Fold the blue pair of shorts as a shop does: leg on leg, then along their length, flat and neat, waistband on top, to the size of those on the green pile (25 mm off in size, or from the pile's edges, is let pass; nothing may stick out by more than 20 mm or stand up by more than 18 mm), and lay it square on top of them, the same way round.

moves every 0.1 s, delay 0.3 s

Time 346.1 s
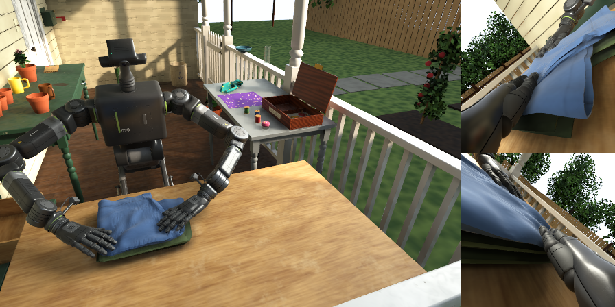C530 R389694424543589482582454466029t553604575i527643597m504653602r482645598l460624585e293644488 L453694451468588466559547566030t556397575i527357597m504347602r482356598l460378585e507656555

R498474501503502507500i498488510m500501500 L499470501505496496500t500499499i500501501m500503502r500501501l500499499
R500469502504504508500t503500499m500502498r499500500e505455493 L498466502506493496500t500498498i500498497m500498498r500497497
R501467504504506509500t504500499i498500500m500502498e509449493 L497466502508491495500i500497496m500495495r500496496
R502467506504507509500i499506495m500502497e510449496 L497468503509490495500i500497497m500495495
R502469508505507509500i501514488m500503496 L496470503509490496500r500498498e501469491
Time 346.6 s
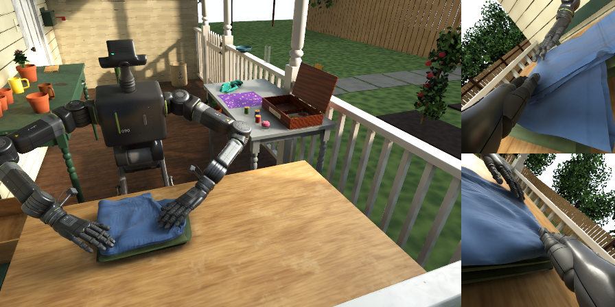C530 R388684424533593486585464462021t552604576i526628611m505653603r483645598l460624585e293629485 L453684451475592471558538572026t556397576i527360600m505352607r482359601l461377585e511645553

R502470509505507508500t501500500i501513488 L495470504509490496500m500498498
R502470510505507508500i501509491 L495470504508490496500
R502471512505507508500t499500500 L494471505508490496500
R503470514504507508500t498501500 L494471506509490495500
R503472516504507508500t499500500e509479503 L493471507509490495500
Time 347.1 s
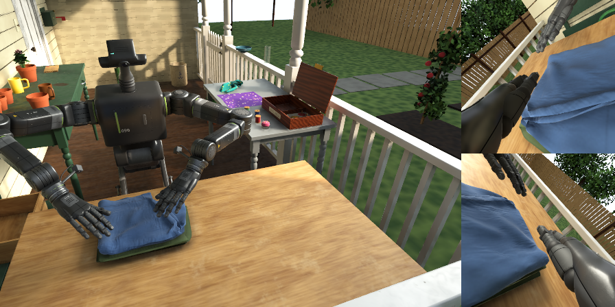C530 R389668427518598491584480449028t556603575i527642599m505651605r482645598l460624585e297606485 L452668453488598482547522586030t556396575i527357597m504346602r482355597l461377585e511630549

R503473517505507509500e509479504 L493472507508490496500
R503474518505507508500t501500500 L492474507508490496500
R503474519504506508500 L492475507508491496500
R503480517503505507500 L494479507507492496500
R503485513503504505500 L495484506505494497500
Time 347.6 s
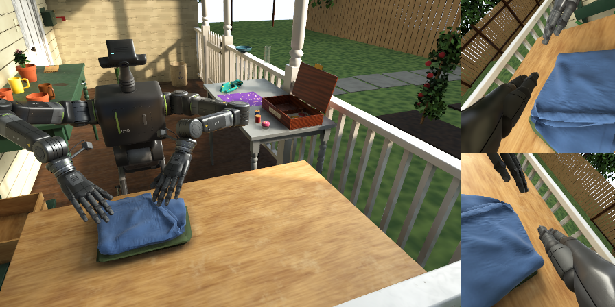C530 R390654435503600498578497438028t555604575i527643597m505651605r482645598l460624585e301592488 L449653457498600495531505595030t556396575i527357597m504346602r482355597l461377585e507618543

R501491508502503503500 L497491504503496498500
R500496504 L498496502
R500499502
hold
hold
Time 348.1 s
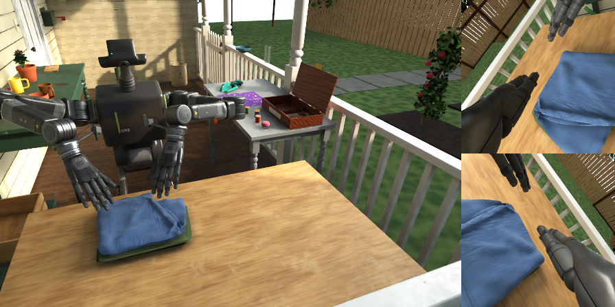C530 R390647441495600502574505433029t556604575i527643597m505651605r482645598l460624585e304586490 L447646459503600503521496598030t556396575i527357597m504346602r482355597l461377585e504611539

hold
hold
L500499502
hold
L500499502
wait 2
R503502502499501499500 L502504499498501501500
R506505502498502498500 L504509497496503502500
R509510502497504497500 L508515495494504502500e508512508
R512514502496506496500e505507494 L510520492492505503500e509516510
